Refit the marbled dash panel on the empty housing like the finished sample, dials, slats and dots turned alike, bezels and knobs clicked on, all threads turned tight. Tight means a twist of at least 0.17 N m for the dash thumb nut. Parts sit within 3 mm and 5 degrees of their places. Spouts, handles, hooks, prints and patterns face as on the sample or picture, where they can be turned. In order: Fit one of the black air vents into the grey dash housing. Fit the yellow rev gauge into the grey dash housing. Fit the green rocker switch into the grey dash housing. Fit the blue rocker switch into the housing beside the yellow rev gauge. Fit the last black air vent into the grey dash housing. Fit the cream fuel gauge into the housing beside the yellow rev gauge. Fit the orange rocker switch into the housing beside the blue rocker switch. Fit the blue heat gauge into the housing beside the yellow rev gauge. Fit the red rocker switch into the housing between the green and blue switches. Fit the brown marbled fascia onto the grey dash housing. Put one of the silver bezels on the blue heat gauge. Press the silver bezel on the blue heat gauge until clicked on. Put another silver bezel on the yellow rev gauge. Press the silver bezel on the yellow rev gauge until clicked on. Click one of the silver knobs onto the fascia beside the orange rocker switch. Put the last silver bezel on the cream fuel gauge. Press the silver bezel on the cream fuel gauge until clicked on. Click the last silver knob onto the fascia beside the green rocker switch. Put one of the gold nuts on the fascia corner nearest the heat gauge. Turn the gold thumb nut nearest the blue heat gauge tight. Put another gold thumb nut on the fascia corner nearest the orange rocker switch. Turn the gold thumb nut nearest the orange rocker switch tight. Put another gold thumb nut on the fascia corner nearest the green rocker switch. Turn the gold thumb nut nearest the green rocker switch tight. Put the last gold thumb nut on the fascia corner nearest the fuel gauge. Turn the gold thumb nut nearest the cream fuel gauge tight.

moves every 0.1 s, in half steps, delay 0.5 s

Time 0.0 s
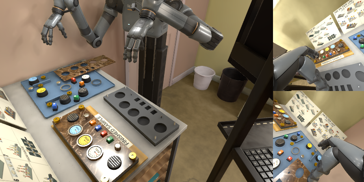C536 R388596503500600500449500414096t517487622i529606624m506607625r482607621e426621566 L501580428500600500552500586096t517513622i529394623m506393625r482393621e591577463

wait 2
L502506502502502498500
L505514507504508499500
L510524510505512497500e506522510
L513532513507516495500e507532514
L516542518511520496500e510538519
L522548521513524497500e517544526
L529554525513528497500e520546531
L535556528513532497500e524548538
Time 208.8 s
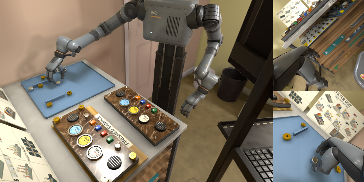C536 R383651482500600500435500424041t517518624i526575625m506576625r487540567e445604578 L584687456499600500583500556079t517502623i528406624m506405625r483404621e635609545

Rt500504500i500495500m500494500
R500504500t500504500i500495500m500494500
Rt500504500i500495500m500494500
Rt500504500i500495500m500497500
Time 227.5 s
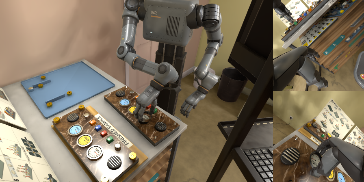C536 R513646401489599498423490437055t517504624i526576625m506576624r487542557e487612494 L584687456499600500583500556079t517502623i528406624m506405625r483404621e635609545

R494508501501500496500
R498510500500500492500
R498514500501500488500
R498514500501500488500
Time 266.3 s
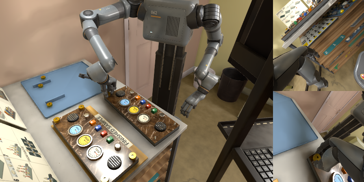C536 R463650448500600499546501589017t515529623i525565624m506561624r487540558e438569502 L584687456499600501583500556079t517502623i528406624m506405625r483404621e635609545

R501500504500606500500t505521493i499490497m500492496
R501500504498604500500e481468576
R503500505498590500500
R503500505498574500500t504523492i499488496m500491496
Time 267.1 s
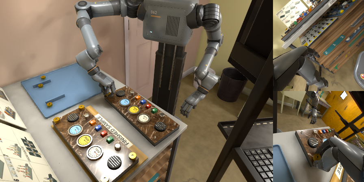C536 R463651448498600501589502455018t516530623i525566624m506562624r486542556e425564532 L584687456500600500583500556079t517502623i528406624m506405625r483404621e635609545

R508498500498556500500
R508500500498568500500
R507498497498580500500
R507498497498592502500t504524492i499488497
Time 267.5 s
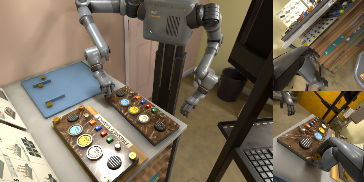C536 R463651449499600501558502418017t516530623i525565624m506561624r486542556e424558540 L584687456499600500583500556079t517502623i528406624m506405625r483404621e635609545

R505498495498600502500e511566480
R505498495496606499500
R506498493498606500500t505523493i499489497m500492497
R503498495500606502500t505521493i499490497e533576427
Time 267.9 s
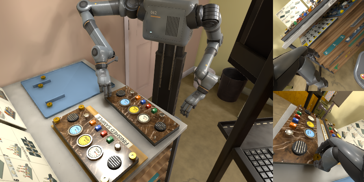C536 R463651449500600502514502401017t516530623i525565624m506561624r486542556e424565547 L584687456500600500583500556079t517502623i528406624m506405625r483404621e635609545

R503498495500608502500m500493497
R503498495500594502500t504519494i499491497
R503498497500570500500e536544449
R500498498500544500500
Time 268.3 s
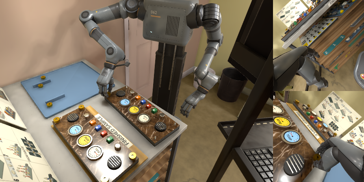C536 R463651449501600501444501417017t515529623i525565625m506561624r486542556e426579544 L584687456500600500583500556079t517502623i528406624m506405625r483404621e635609545

R500498498t504520494i499489497m500492497
R500498498500504502500t504521493
hold
hold
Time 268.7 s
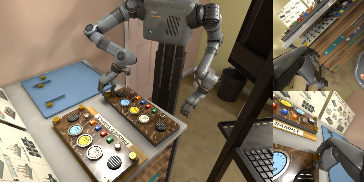C536 R464651448501600501403501475018t516530623i525566625m506562624r486542556e434595530 L584687456500600500583500556079t517502623i528406624m506405625r483404621e635609545

R500498500t502511497i500494498m500496498
Rt500499500i500499500m500499500
R500494502i500501500m500501500
R500488500t500499500i500502500m500502500
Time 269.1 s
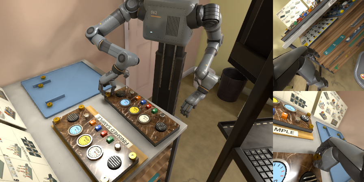C536 R464651448501600500401501488018t517530623i525566625m506562624r486542556e437598526 L584687456499600500583500556079t517502623i528406624m506405625r483404621e635609545

R500480498500492500500t500499500i500502500m500502500
R501476494500476500500t500498500i500502500m500503500
R501486496500448500500t500493500i501505500m500508500r500499504
R500496500500422500500t500494500i500504500r500498506
R499500504500410500500i500502500r500498508e461436563
R500500502500408500500
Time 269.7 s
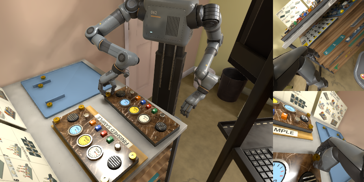C536 R464650449500600500401500488022t517528624i525568625m506563625r486542556e437598526 L584687456500600500583500556079t517502623i528406624m506405625r483404621e635609545

R502500502500406500500r500500504
R502500502500406500500
R500500502500406500500e486434544
R500500502498408500500r500500501
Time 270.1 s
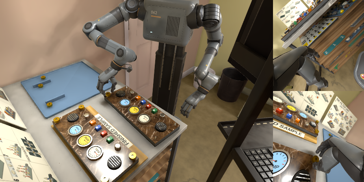C536 R464647448500600501411501454032t516522624i526572625m506570625r487541560e432591532 L584687456499600501583500556079t517502623i528406624m506405625r483404621e635609545

R498500500498424498500
R498500500500444498500
R500500500500466500500
R500500500500486500500
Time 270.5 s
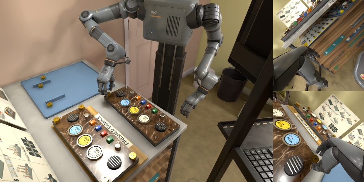C536 R464647448499600501461501408035t516521624i526572625m506572625r487540566e426577545 L584687456499600500583500556079t517502623i528406624m506405625r483404621e635609545

hold
hold
hold
R500514498t500506500i499494500m500494500
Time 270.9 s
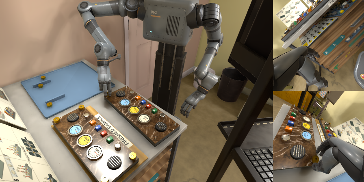C536 R464647448499600501516501401035t516521624i526572625m506572625r487540567e424566548 L584687456500600500583500556079t517502623i528406624m506405625r483404621e635609545

R502526498t500511500i499489500m500489500
R502520498t501508499i500496499m500496499r500500499
Rt500501500i500498500m500499500r500500501
R500502500t501509497i500495498m500496498r500500499
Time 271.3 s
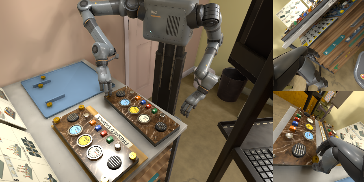C536 R464647448499600500522501402035t516521624i526572625m506572625r487540567e424565548 L584687456499600500583500556079t517502623i528406624m506405625r483404621e635609545

Rt502521493i499488497m500489496r500500497
R500502500500506500500t504531488i499483495m500484494
R500500500500518500500i499484495r500500497
R500500500500538500500r500500497
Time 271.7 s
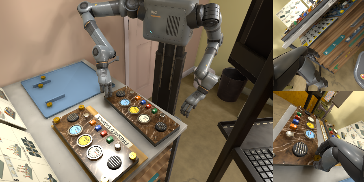C536 R464650448499600501522501402022t517527624i525566625m506566624r487540566e424568547 L584687456499600500583500556079t517502623i528406624m506405625r483404621e635609545

R500502498500558500500e504536499
R500502498500580498500m500487494r500500497
R500500500500596498500t504528489r500500497
R498502500500602500500t503527490i499485495m500488495
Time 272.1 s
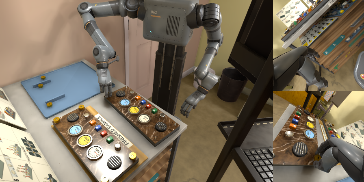C536 R464650448499600501519501402018t516529623i525564625m506564624r487540564e424568548 L584687456499600500583500556079t517502623i528406624m506405625r483404621e635609545

R498502500500600502500t503526490r500501498e528572441
R500500500500582502500i499486495r500501498
R500500502500558500500t503525491m500489495
R500500502502530500500r500501499
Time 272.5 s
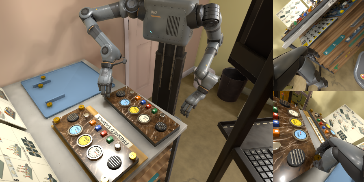C536 R464650448500600501471501404018t516529623i525564625m506564624r487540560e426576547 L584687456499600500583500556079t517502623i528406624m506405625r483404621e635609545

hold
hold
hold
Rt502513497i499493498m500494498
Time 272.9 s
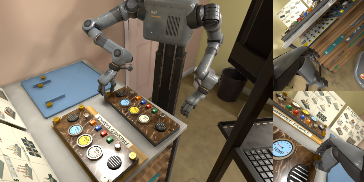C536 R464650447500600500419500442018t516529623i525564625m506564624r487541557e431590537 L584687456499600500583500556079t517502623i528406624m506405625r483404621e635609545

R500498500t500499500i500499500m500499500
R500494500i500501500m500501500
R500488502500498500500t500499500i500501500m500502500
R502482502498490500500t500499500i500502500
R502480502500476500500t500498500i500502500m500503500e484470517
R502488502500442500500t500495500i501506500m500506500r500499504e475450539
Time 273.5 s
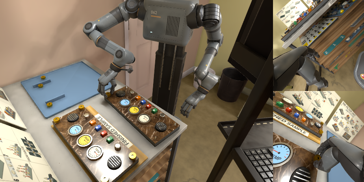C536 R464650447500600501414500449019t516529623i525564625m506564624r487542557e433593534 L584687456499600500583500556079t517502623i528406624m506405625r483404621e635609545

R500496500500412500500r500498506e470434559
R500500502500398500500r500498506
R502498502500394500500i500501500r500499506
R502500502500396500500r500500504
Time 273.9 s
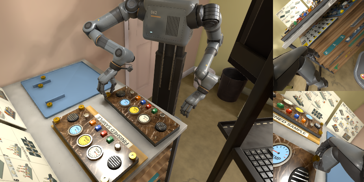C536 R464648448500600500416500446023t516527623i525566625m506566624r487542557e432592535 L584687456499600500583500556079t517502623i528406624m506405625r483404621e635609545

R500500500500400498500
R498500498500416498500
R499496496498438498500r500500501
R500498498498464500500e498466483
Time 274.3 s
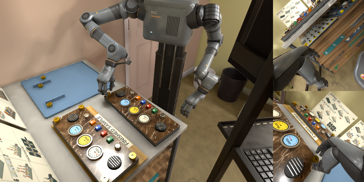C536 R464647448499600501457501410033t516522623i526572625m506571624r487540562e426580545 L584687456499600500583500556079t517502623i528406624m506405625r483404621e635609545

R500498500500484500500
hold
hold
hold
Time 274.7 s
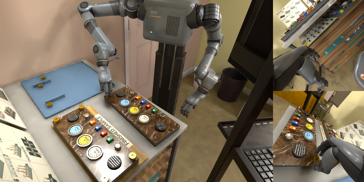C536 R464647448499600501526501404034t516522623i526572625m506572624r487540566e424566548 L584687456499600500583500556079t517502623i528406624m506405625r483404621e635609545

hold
hold
R500514502t501504500i499494500m500495500
R498526502t501510500i499489500m500490500
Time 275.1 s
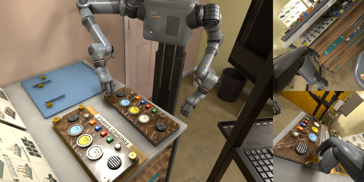C536 R464646448499600500542501409034t516522623i526572625m506572624r487540567e424562546 L584687456499600500583500556079t517502623i528406624m506405625r483404621e635609545

R498522500t501504500i500498500m500498500
Rt501514497i500494498m500494498r500500498
Rt502524492i499489496m500490495r500500497
R500502500500502500500t503530488i499485495m500486494
R500500500500508500500r500500497
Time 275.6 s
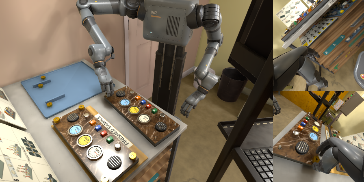C536 R464648448499600501542501409029t517524623i526569625m506569625r487540567e424562545 L584687456499600500583500556079t517502623i528406624m506405625r483404621e635609545

R500500498500518500500t503529489i499485495m500486495r500500497
R500500498500538500500r500500497
R500500498500556500500r500500497
R498500498498576500500m500486494r500500497 L500500500
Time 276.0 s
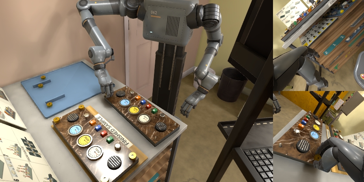C536 R464650448499600501542501409019t517529623i525565624m506565624r487540565e424564545 L584687456500600500583500556079t517502623i528406624m506405625r483404621e635609545

R498500498498588500500
R497500497498594500500r500501498
R497500497500594500500e518566463
R496500499500596500500
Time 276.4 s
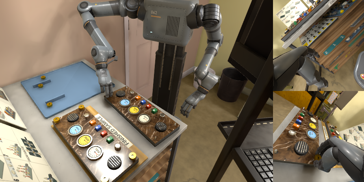C536 R464650448500600501523501403018t516530623i525564624m506565624r487540561e424567547 L584687456499600500583500556079t517502623i528406624m506405625r483404621e635609545

R496500501500596500500t505528489r500501499
R495500503502594500500e537562436 L498500500
R495500503502590500500
R497500503502574502500
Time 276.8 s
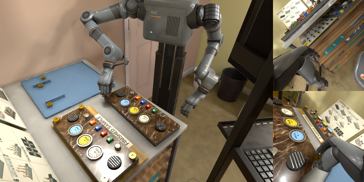C536 R464650448501600501460501408018t516530623i525564624m506565624r487541558e427581547 L584687456499600500583500556079t517502623i528406624m506405625r483404621e635609545

R497500505502554502500
R497500505502528500500
hold
hold
